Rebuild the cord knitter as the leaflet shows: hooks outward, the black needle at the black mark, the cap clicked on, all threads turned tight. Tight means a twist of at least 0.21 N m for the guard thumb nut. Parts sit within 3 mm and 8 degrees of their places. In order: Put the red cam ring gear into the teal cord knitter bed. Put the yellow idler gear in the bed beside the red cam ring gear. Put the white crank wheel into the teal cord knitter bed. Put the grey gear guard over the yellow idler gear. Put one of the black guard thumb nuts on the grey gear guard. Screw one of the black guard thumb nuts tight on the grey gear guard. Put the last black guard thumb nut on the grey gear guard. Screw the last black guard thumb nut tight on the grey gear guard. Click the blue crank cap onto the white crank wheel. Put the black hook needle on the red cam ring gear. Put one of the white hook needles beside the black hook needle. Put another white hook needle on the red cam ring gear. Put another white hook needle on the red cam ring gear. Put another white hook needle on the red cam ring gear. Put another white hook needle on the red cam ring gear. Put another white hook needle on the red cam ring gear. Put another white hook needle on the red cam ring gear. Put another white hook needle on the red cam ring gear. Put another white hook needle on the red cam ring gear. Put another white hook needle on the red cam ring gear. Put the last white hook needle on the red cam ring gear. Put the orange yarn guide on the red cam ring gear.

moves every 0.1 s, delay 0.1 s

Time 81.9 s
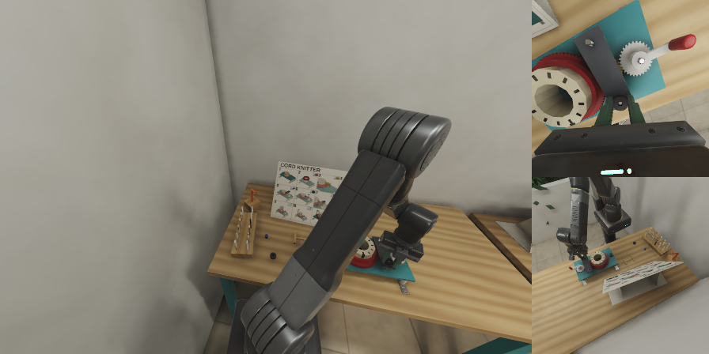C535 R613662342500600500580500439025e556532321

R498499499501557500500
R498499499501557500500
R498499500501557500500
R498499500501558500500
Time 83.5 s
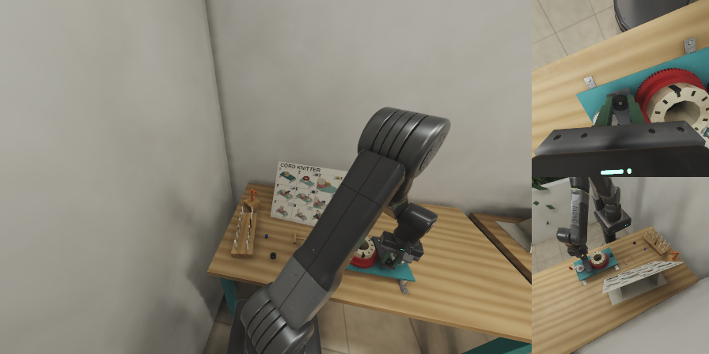C535 R613662342500600500411501545025e556533321

R499498500500499500510
hold
hold
hold
hold
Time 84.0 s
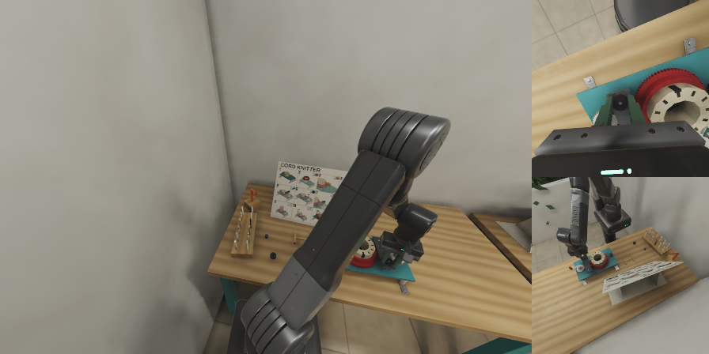C535 R613662342500600500410500544035e556533321

hold
R499500499500496500500
R498500499500476500500
R498500499500454500500
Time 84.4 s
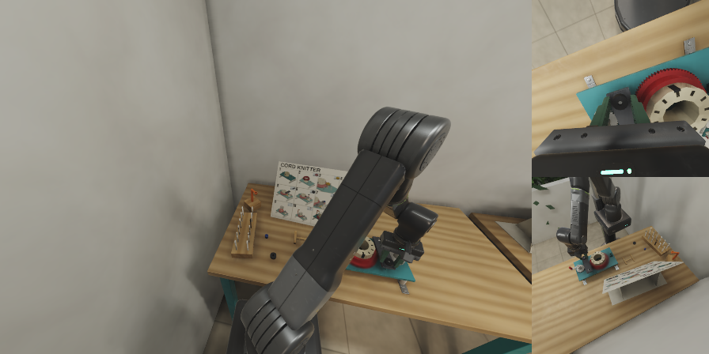C535 R613662342500600500409500542035e556532321

R499499500500443500500
R499499500500441500500
R499499500500441500500
R498499499500441500500
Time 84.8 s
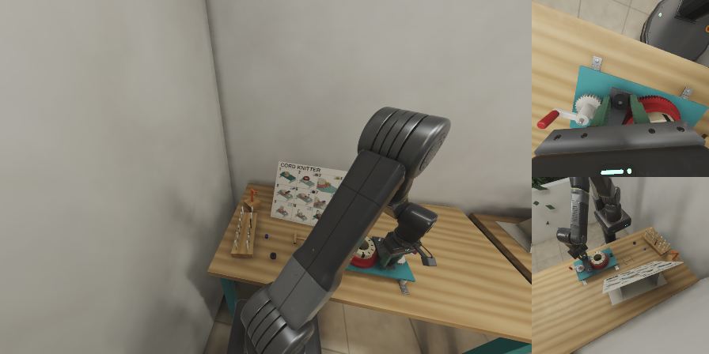C535 R613662342500600500405500468035e556532321

R499499499500441500500
R499500499500441499500
R499500499500441499500
R499499499499441500500
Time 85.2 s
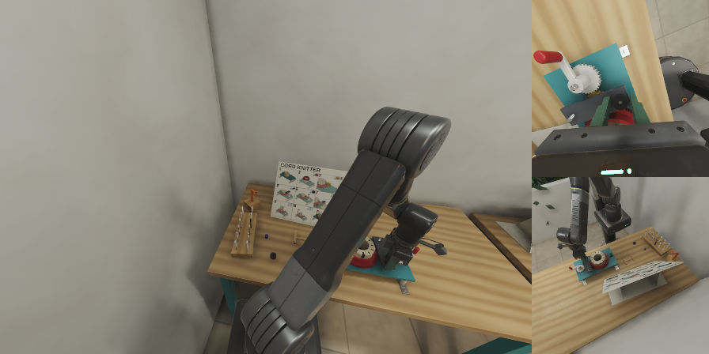C535 R612662342501600500463501407035e556532321

R499499499499441500500
R499499500500440500500
R499499500500440500500
R500499499500441500500
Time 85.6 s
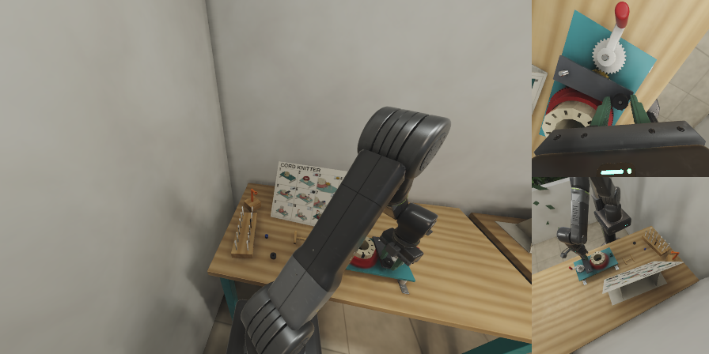C535 R612662342501600500548500412035e556532321

R499500499499441500500
R499500499499441499500
R499499500500441499500
R500499500500445500465
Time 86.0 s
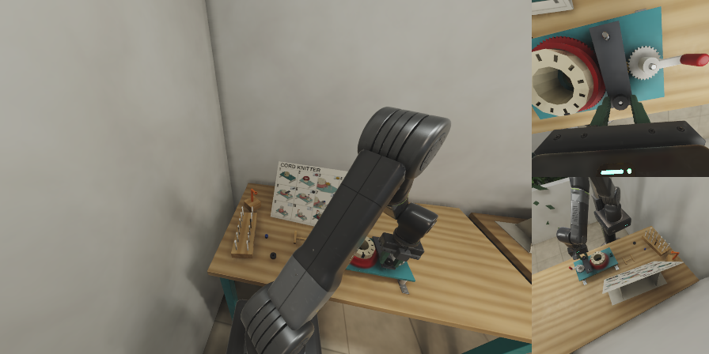C535 R612662342501600500598499480035e556532321

R500499499500465500500
R499499499500487500500
hold
hold
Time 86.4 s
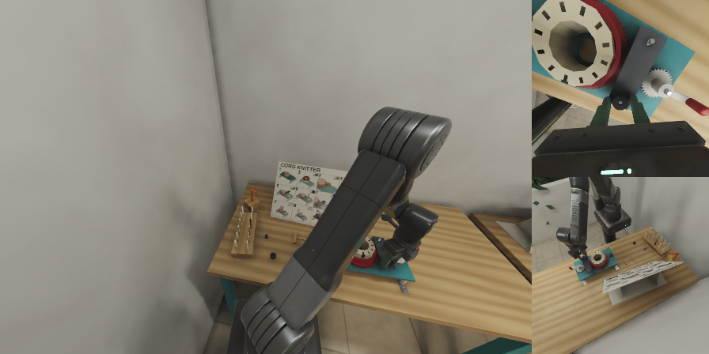C535 R613662341501600500595499532032e556532321

hold
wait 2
R498500500500524500500
R498500500500548500500
R498500500500558500500
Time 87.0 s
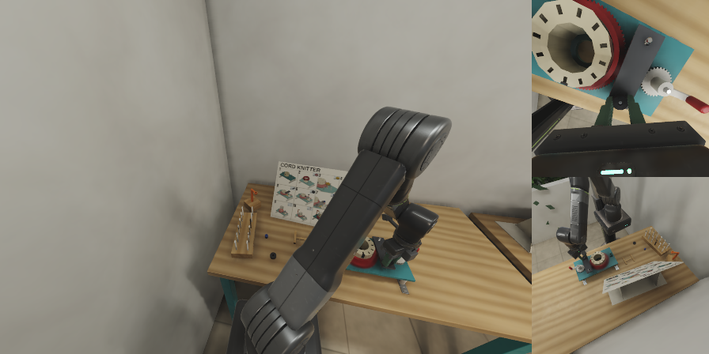C535 R613662342501600500598499520025e556532321

R498500500500558500500
R498500500501559500500
R498499500501559500500
R498499500501559500500
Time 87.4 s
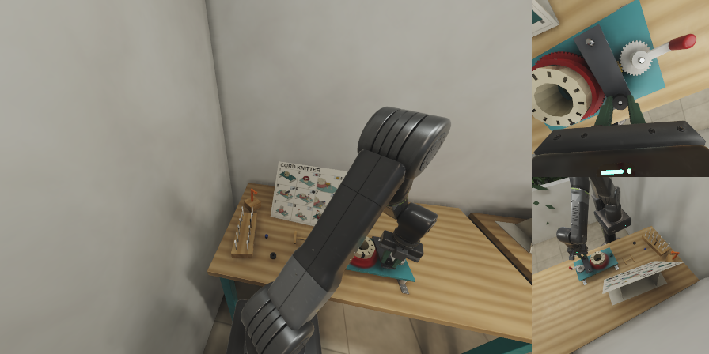C535 R612662342501600500580499440025e556532321

R498499500501559500500
R499499500501559500500
R499499500501559500500
R499499500501559500500
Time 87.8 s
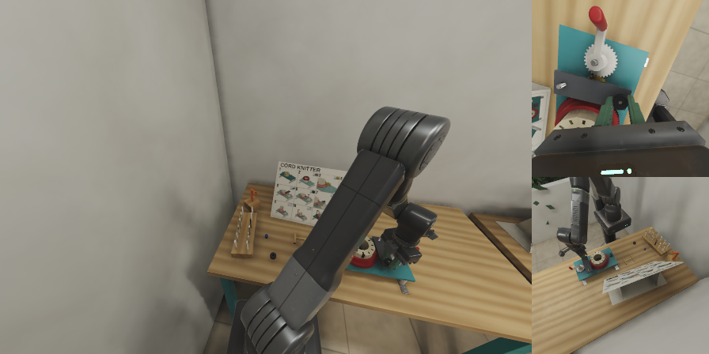C535 R612662342501600500506500400025e556532321

R499499500501558500500
R499499500501558500500
R499499500501559500500
R499499500501559499500
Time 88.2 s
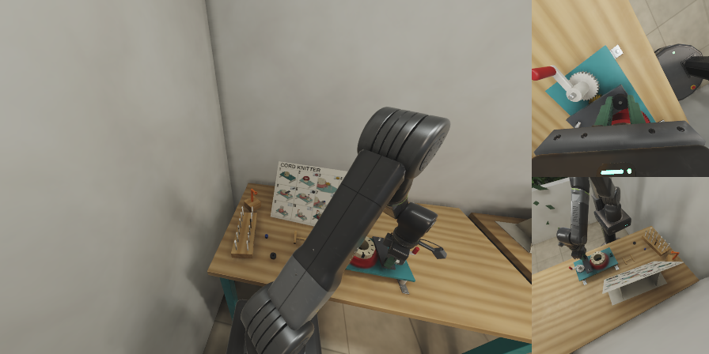C535 R612662342500600499428500430025e556533321

R499499499501556499500
R499499499501546499500
R499499499501533499500
R498499499500519500500
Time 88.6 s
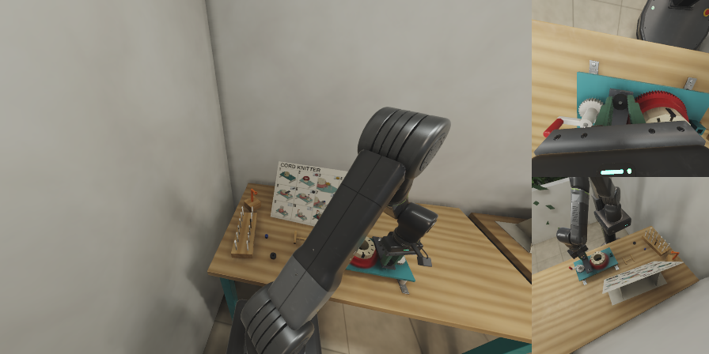C535 R613662342500600500400500500025e556532321

hold
R498499500500503500500
hold
R498499499500502500510
hold
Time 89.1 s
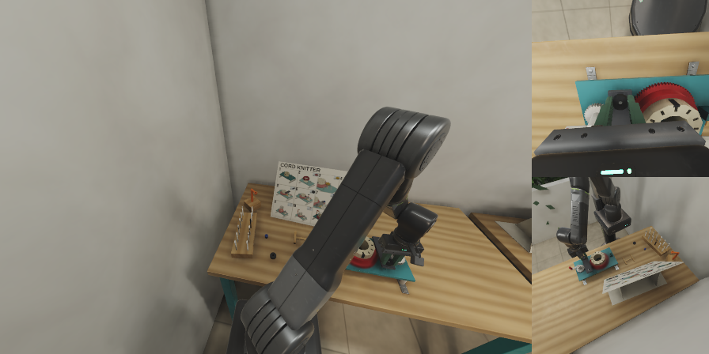C535 R613662342501600500401501516026e556532321

hold
hold
R500497500
R500487500500500500500
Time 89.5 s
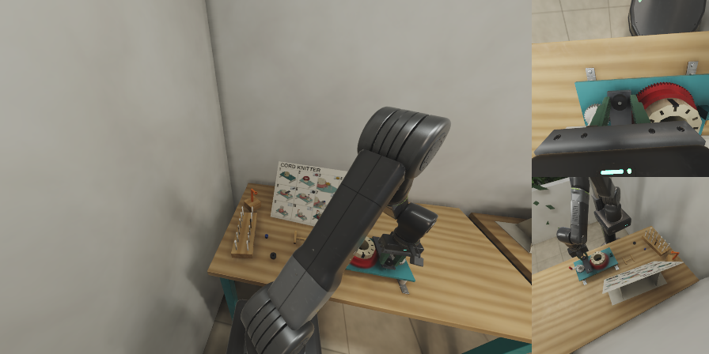C535 R612662342500600500401500517036e556532321

R497475500500498500506
R487466502500493500500
R475464504500488500500
R461474507500481500500
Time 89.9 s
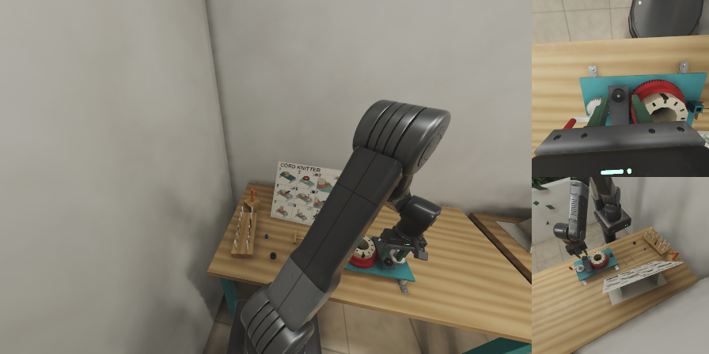C535 R610653342500600500401500513042e550528318

R451488509500475500500
R446499510500471500500
R446505510500468500500
R446510510500465501500
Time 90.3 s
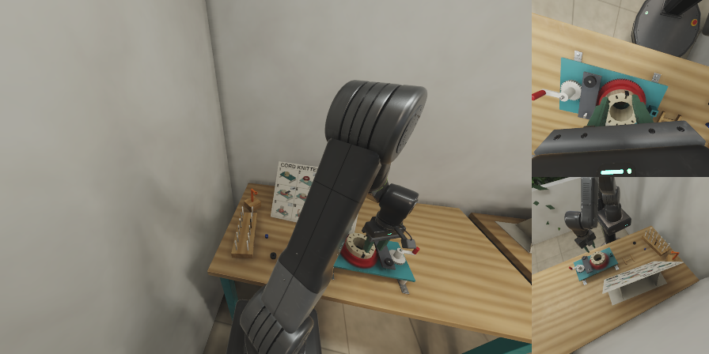C535 R592647346501600500402501479042e536521314

R446512510500463501500
R447513510500461501500
R447514509500461501500
R447514510500460501500
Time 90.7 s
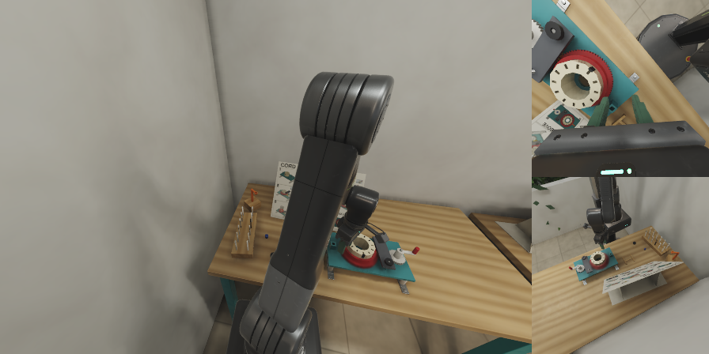C535 R569652350501600500427500431042e526519315

R447513510501460500500
R447513510501461500500
R447514510500462501500
R448515510500463501500
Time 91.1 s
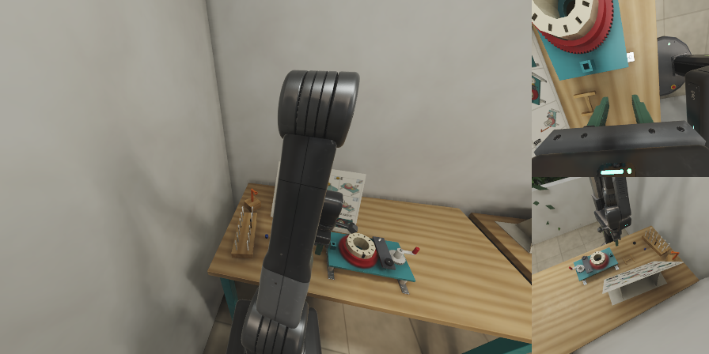C535 R547658354501600500477500403042e517518319

R448516510500465501500
R449518510500469501500
R450520510500472501500
R454524509500477501500
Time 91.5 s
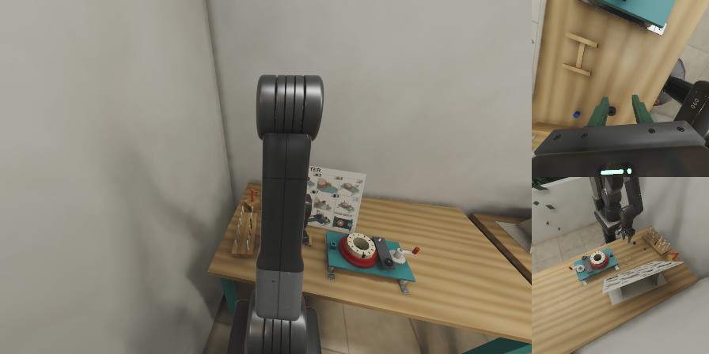C535 R528663358501600500523500403042e507521327

R461527507500482501500
R474526505500488501500
R487521503501493501500
R495512502
